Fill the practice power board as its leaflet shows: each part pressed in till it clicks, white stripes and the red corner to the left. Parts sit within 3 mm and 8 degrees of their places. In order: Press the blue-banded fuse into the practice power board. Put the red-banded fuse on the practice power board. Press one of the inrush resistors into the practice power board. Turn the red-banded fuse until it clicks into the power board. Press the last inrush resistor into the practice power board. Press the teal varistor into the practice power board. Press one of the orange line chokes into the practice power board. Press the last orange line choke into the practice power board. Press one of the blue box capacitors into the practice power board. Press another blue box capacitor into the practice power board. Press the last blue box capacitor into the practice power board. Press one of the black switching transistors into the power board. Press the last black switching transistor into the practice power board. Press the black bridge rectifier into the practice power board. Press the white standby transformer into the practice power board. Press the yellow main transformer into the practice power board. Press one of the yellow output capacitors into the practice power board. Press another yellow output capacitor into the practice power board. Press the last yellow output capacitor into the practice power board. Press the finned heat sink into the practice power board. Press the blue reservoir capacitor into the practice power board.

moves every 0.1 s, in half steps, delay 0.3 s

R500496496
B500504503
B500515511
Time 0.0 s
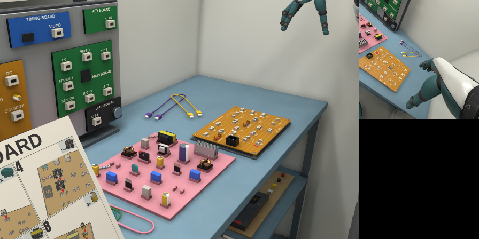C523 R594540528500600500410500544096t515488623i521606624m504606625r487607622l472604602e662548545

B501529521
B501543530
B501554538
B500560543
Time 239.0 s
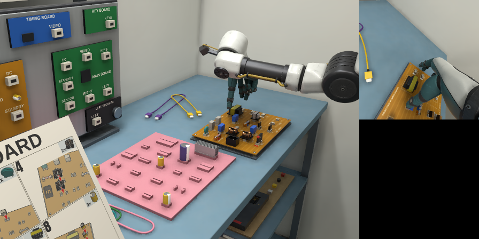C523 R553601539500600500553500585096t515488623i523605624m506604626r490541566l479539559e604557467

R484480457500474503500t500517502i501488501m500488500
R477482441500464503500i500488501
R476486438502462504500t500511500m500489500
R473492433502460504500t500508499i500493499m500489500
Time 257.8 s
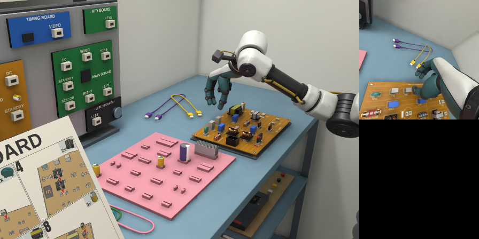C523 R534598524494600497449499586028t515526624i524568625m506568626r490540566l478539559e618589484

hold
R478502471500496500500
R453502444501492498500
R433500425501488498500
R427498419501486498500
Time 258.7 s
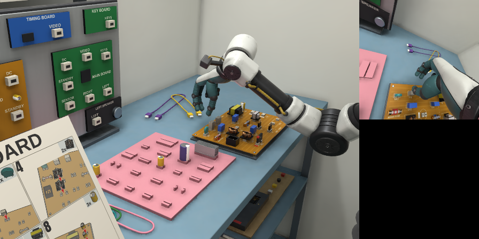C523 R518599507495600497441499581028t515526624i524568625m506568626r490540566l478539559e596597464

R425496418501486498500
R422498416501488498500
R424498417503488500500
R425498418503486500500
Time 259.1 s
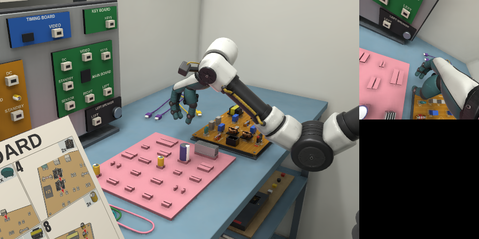C523 R502599491497600498434500575028t515526624i524568625m506568626r490540566l478539559e581595446

R425496418500486500500
R424496420500486500500
R424496420503488500500
R425498418503488500500
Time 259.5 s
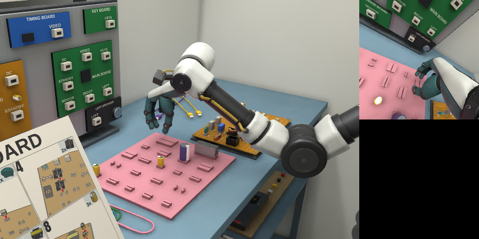C523 R487599474498600498427500568028t515526624i524568625m506568626r490540566l478539559e570589433

R424498417503486500500
R425500418500486500500
R430502422500488500500
R438506431502490501500
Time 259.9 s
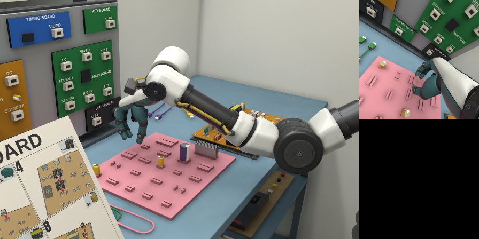C523 R473599460500600499422500562028t515526624i524568625m506568626r490540566l478539559e562579423

R458520454502492501500
R481532476
R498526493
R501508498
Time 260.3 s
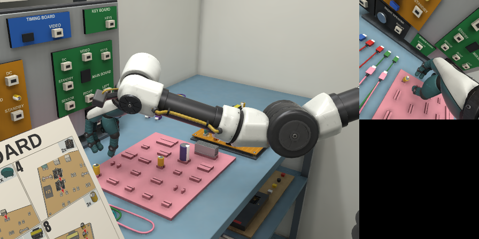C523 R458601445500600501416500555028t515526624i524568625m506568626r490540566l478539559e556566418

hold
hold
hold
R503500500
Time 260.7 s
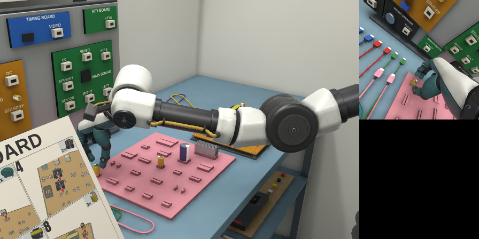C523 R457605444500600500416500555028t515526624i524568625m506568626r490540566l478539559e557567418

R504506501
R506516500
R504522498
R503518497
R501508498500500500500
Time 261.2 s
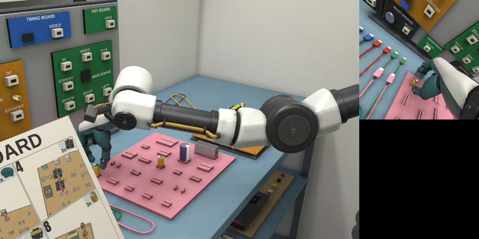C523 R457607444500600500416500555028t515526624i524568625m506568626r490540566l478539559e557568418

hold
hold
hold
hold
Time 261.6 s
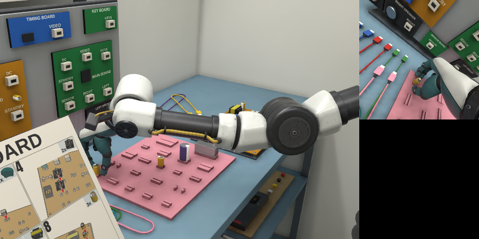C523 R457610444500600500416500555028t515526624i524568625m506568626r490540566l478539559e557568419

hold
R504496498
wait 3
R503496497t500505500i500495500m500494500
hold
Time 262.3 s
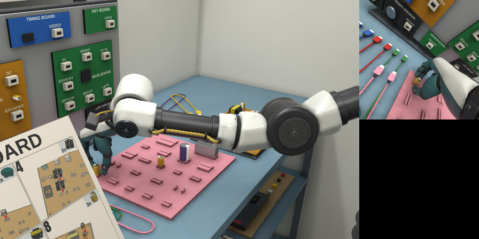C523 R457610444500600500416500555028t515526624i524568625m506568626r490540566l478539559e557568418

Ri500495500m500494500
Rt500504500i500495500m500494500
Rt500504500i500495500m500494500
Ri500495500m500494500
Rt500504500i500494500m500494499
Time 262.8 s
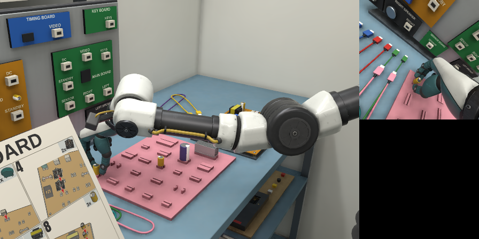C523 R458610444500600500416500555016t515531624i524563626m506561626r490540566l478539559e557568418

Rt500499500i500494500m500499499
Rt500502500i500499500m500498499
Rt500509497i499497498m500495498r500500499l501500499
R503494497t501515495i498496497m500493497r500500497l501500497
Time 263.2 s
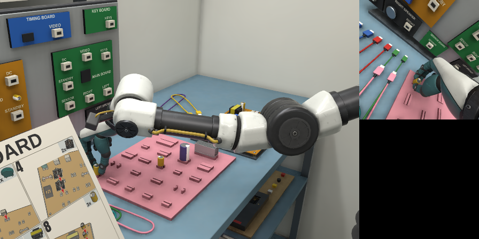C523 R457610444500600500416500555010t515532625i524556626m506557626r490540566l478539559e557568418

R503490497
R504476501500498500500t501513496i499494498m499493497r500500497
R506458508500494500500r500500497l501501497
R517446530500488500500i499493498
